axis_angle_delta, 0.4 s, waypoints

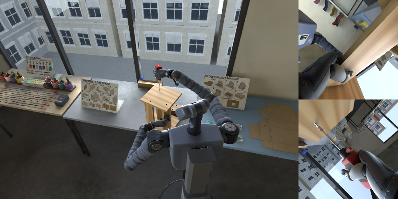R 688 157 1308, 98 19 -8, -20 94 -28, 0, tips 24 33 125, 21 47 113, 5 33 95, -8 32 94, -26 43 104. L 457 112 1002, 76 -60 24, 61 79 2, 11, tips 16 -33 124, 21 -59 126, 3 -60 125, -13 -59 121, -27 -59 109. Base. Camera -663 232 2225, 74 1 -67, -6 -100 -8

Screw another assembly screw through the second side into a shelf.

right position: 0.1 0.1 -0.3; rotation: 0.06 -0.39 -0.92 0.3; thumb: -0.3 2.0 -0.5; index: -0.1 -1.4 -0.8; middle: 0.1 -0.7 -1.7; ring: 0.2 -0.7 -1.0; little: 1.0 -0.8 -0.6
left position: 0.0 0.1 0.0; rotation: -0.92 0.33 -0.19 0.7; gripper: 0.0; thumb: 0.8 -4.9 -3.3; index: -0.2 2.9 -1.4; middle: 0.1 1.3 -0.6; ring: 0.2 1.0 -0.4; little: 0.2 0.4 -0.1
base: 0.0 0.0 0.0
